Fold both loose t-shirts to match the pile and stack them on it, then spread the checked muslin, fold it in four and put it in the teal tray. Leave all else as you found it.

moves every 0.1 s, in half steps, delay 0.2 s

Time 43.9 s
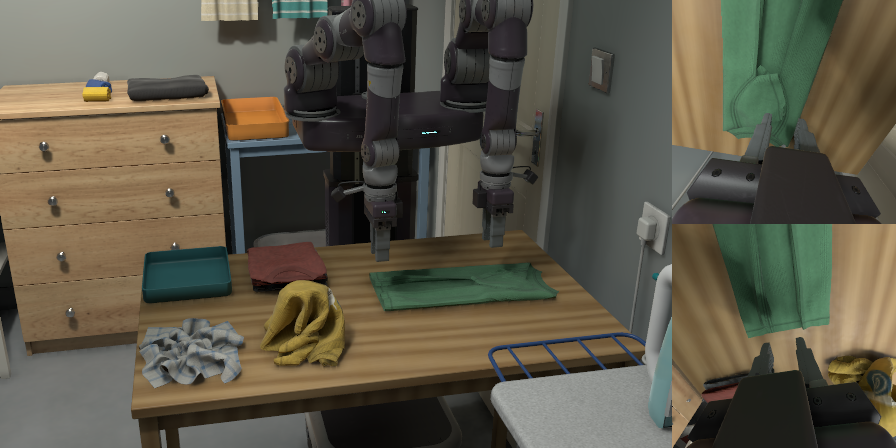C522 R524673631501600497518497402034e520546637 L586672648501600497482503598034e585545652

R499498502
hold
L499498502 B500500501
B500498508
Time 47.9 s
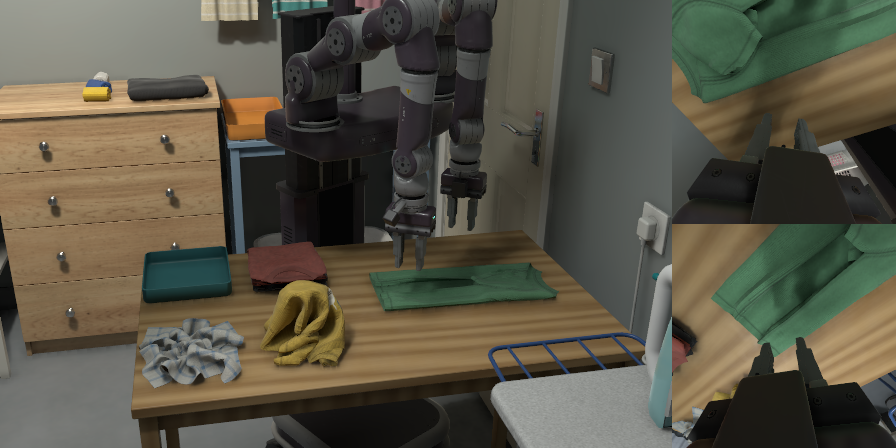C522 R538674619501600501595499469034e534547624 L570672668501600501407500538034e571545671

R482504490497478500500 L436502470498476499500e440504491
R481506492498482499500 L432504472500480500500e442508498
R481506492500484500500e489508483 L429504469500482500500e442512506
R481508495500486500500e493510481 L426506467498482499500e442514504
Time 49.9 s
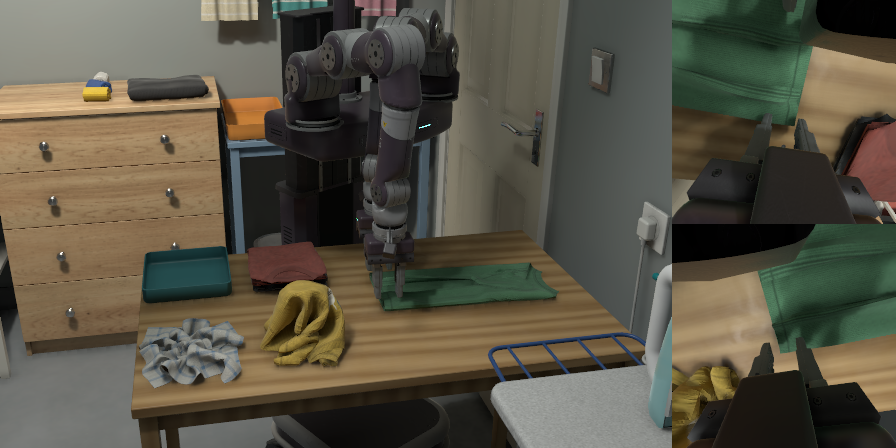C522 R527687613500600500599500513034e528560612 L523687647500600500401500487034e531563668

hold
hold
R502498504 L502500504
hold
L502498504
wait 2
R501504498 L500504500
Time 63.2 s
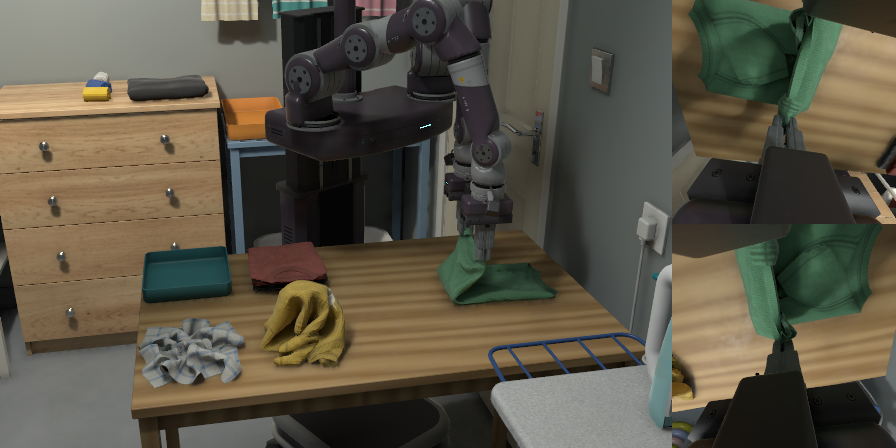C522 R577667617501600500599499513004e548549636 L571667652499600500401499487009e569543672

R516496503500500503500 L517494501
R529498506 L529498503501502498500
R539502507500500500500 L539502507
R546508507 L548506509
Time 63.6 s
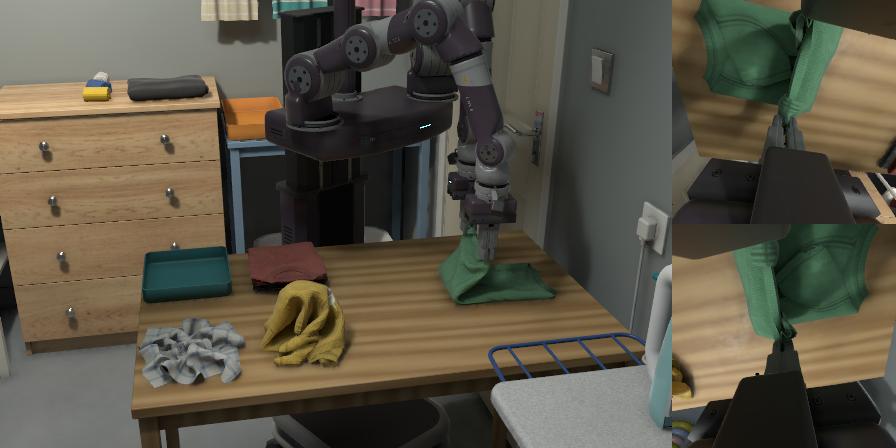C522 R579667618499600500599500513004e548549637 L574667652500600500401500487009e570543672

R552510507 L552510510
R552512507 L552512510
R549514507 L550514508498500499500
R546518507 L546518510
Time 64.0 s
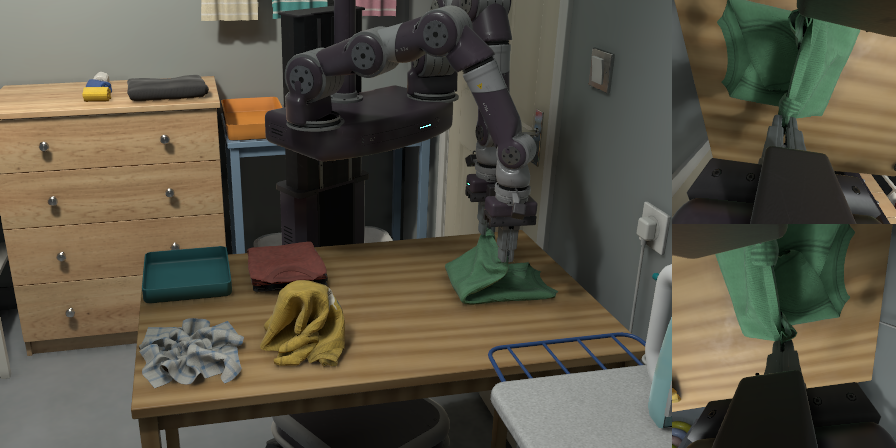C522 R590669619499600500599501513004e553555639 L585669653500600501401500487009e578545673

R543520508 L543520508
R537524505 L539524507
R533526504 L535526506
R529528506 L529528506
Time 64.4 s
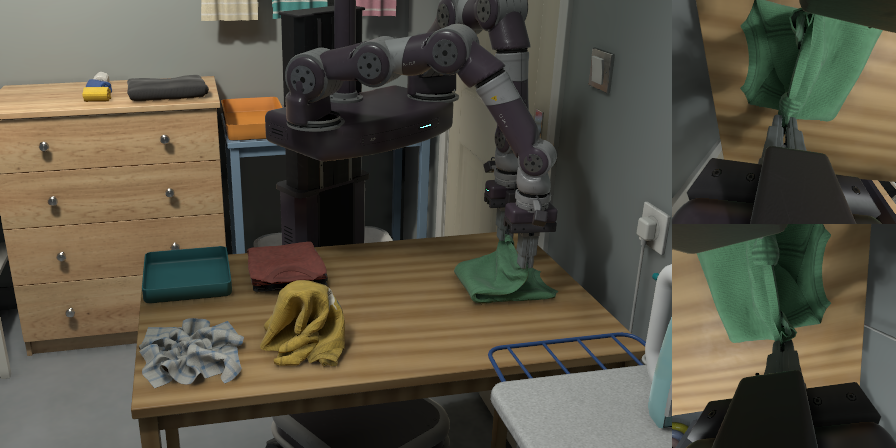C522 R601673620499600500599501513004e557564641 L596673655500600500401500487009e587549674

R525530505 L526528503
R520530504 L520530504
R514530502 L515530504
R510528501 L510528503
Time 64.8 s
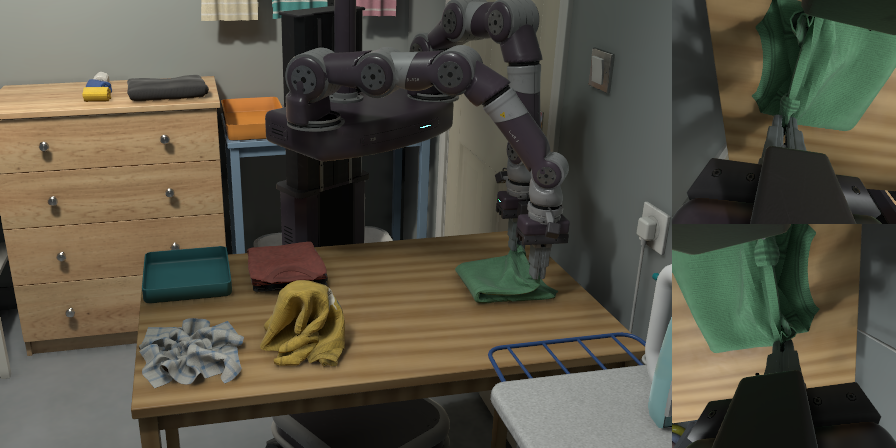C522 R607680621499600501599501513004e560575642 L603680655500600500401500487009e593555673

R504524501 L506524502
R502518501 L502518501
R499512502 L499510502
R499506502498500499500 L499504502
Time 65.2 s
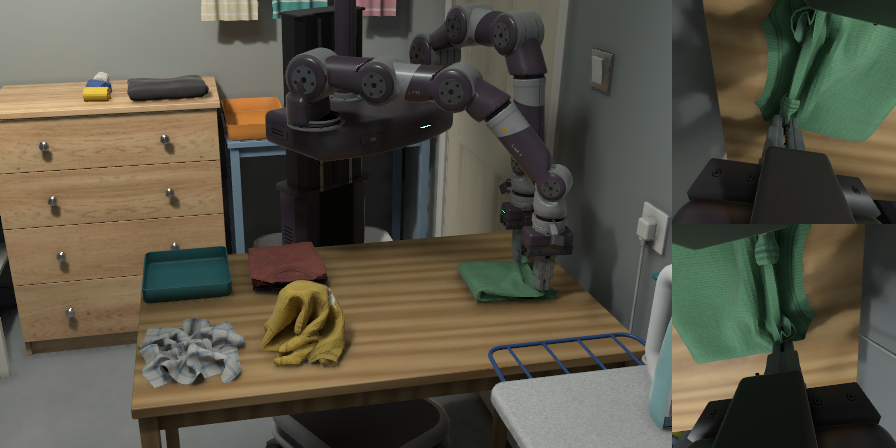C522 R609687622499600501599501513004e561584643 L605687656500600500401500488009e596562672

hold
hold
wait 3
R496498499
hold
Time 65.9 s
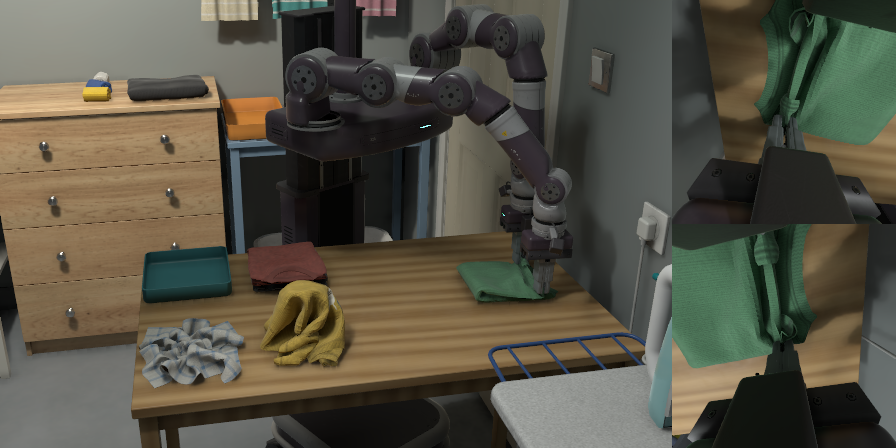C522 R609688622500600500599500513004e561585643 L605688656500600500401500487009e596563672

hold
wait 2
R496498502
hold
hold
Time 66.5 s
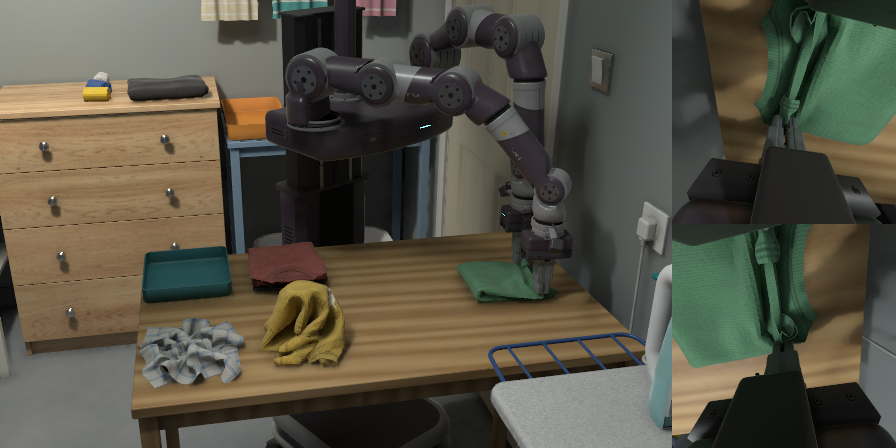C522 R609688621500600500599500513004e561585643 L605688656500600500401500487009e596563672

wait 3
L499498502500500500497
hold
R500498500500500500505 L499498502500500500504
L500498500
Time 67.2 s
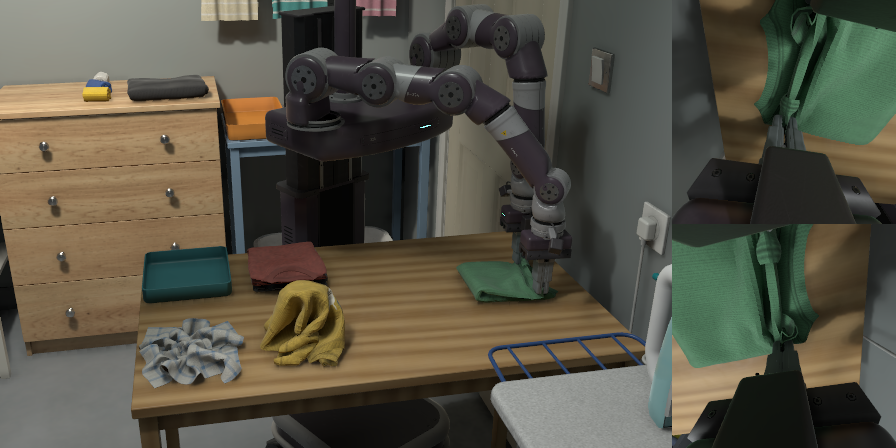C522 R609688622500600500599500513004e561585643 L605688656500600500401500487008e596563672

R499498502500500500508 L502498501500498500506
R500498503 L503498503
R503496503500500500505 L506498502500500500506
R506496502 L509496502
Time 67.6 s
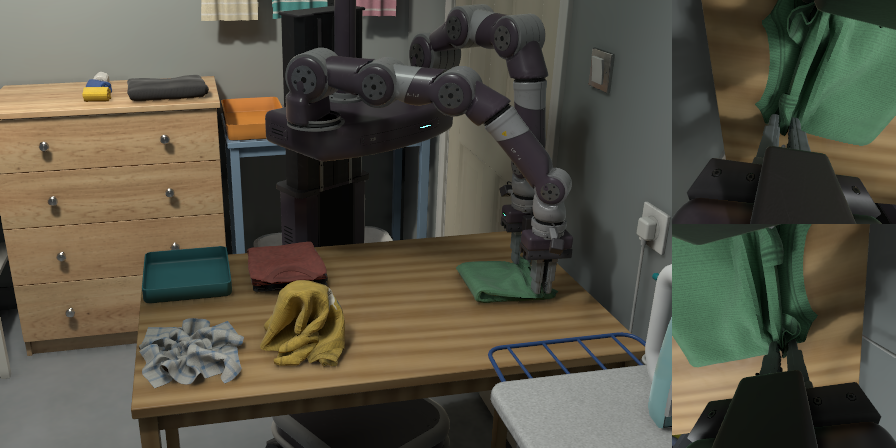C522 R609688621500600500599500513013e561585643 L606688656500600500401500487017e596563672

R509498502 L510496503
R515498504 L513498503
R519498505498500499503 L519498505500500500503
R520496507 L522498505
